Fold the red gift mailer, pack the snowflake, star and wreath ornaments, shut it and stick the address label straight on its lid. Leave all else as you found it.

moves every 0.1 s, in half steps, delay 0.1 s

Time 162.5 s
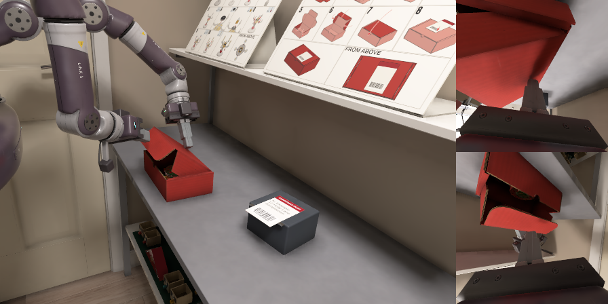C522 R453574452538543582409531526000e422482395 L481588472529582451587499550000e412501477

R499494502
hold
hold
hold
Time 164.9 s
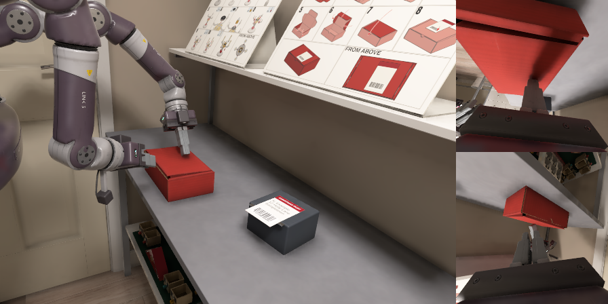C522 R462584426544543579412538528034e437490379 L479594471527582450588500547000e413504478

R589496408479502448500 L497514498
R597500413476504442500 L494506499
R600502417474506438500 L489472503
R600500417473506435500 L480434514
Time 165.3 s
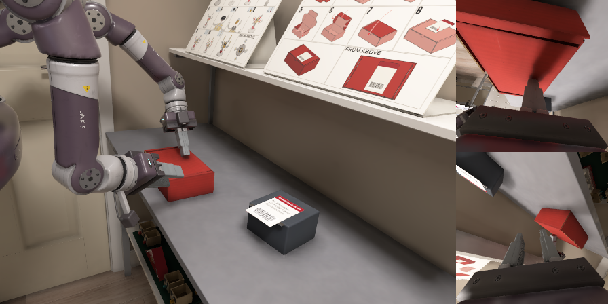C522 R480584409558536573431569522034e440494368 L478595471527582449588500547000e413505478

R595498417473506435500 L463426543
R594498416473506435500 L445446570
R595500421474506438500 L437462584
R596506431474506441500 L435468587
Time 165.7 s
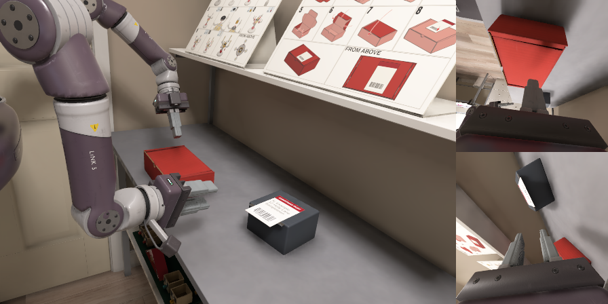C522 R504584390574515566476597505034e446509355 L468581483527582450588500548000e405493483

R580520463482506459500 L435470587
R559532495490506478500 L439474580
R531522507 L458482552
R510508503
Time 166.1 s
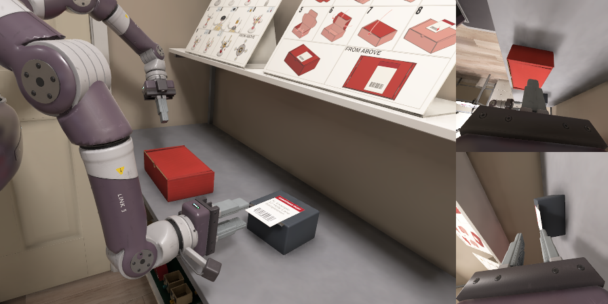C522 R517589387577505563495600497034e450520353 L457577498527582450588500548000e398491490

hold
hold
hold
hold
L496498502
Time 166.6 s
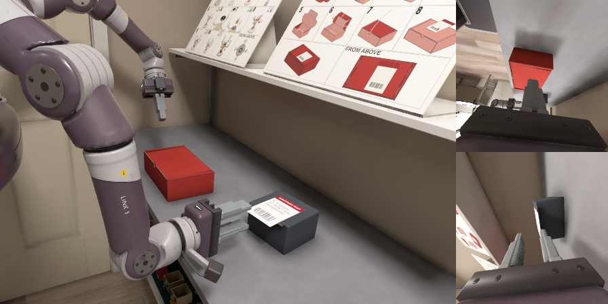C522 R517590387578506563495600497034e451522354 L456576499527582450588500547000e397490491

hold
hold
hold
R513512510501498498500
R526526520
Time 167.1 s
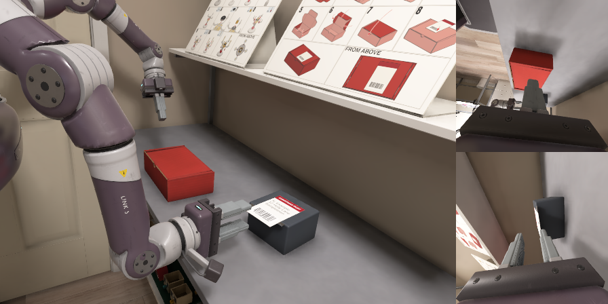C522 R517589387578506562495600497034e451522354 L456576499527582450588500547000e397490491

R531526525498498499500
R533516526
R528508523
R519500518
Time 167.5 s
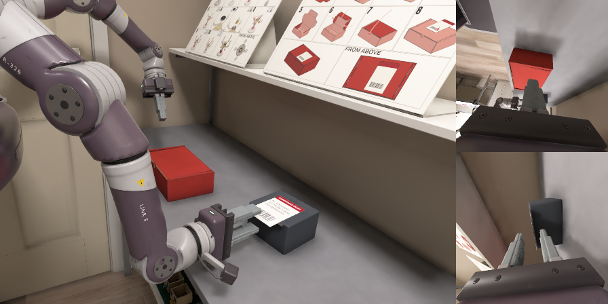C522 R525595392577505564497600496034e455529358 L456576499527582450588500547000e397490491

R510498511
hold
R497498501
R497496501500500500466
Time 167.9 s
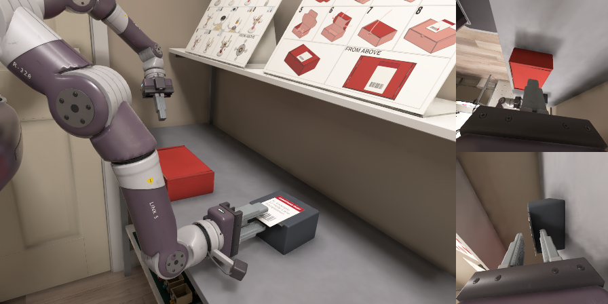C522 R527595394577505564497600496034e456529359 L456576499527582450588500547000e397490491

hold
R498498499
hold
hold
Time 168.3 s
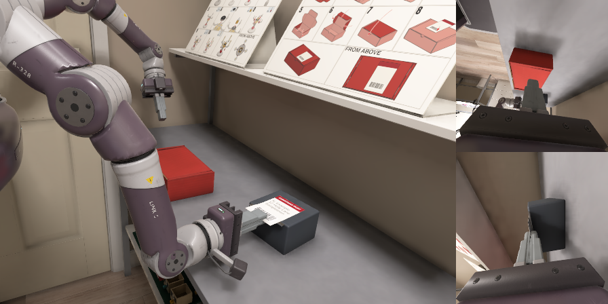C522 R527595394577505564496600497000e456529359 L456576499527582450588500547000e397490491

hold
hold
hold
hold
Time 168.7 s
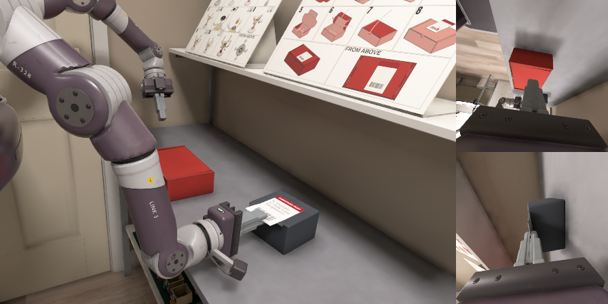C522 R527595394577505564496600497000e456529359 L456576499527582450588500547000e397490491

R498498496
hold
hold
R487480490
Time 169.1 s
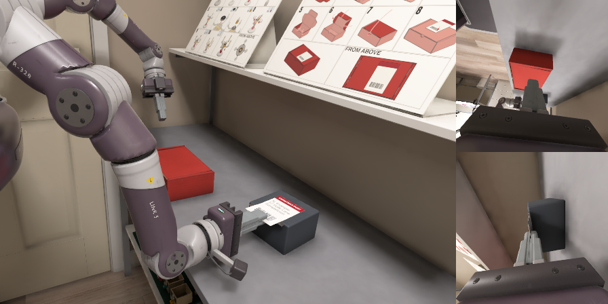C522 R527595394577505564496600497000e456529359 L456576499527582450588500547000e397490491

R478464482
R469456477
R469458477
R471460478
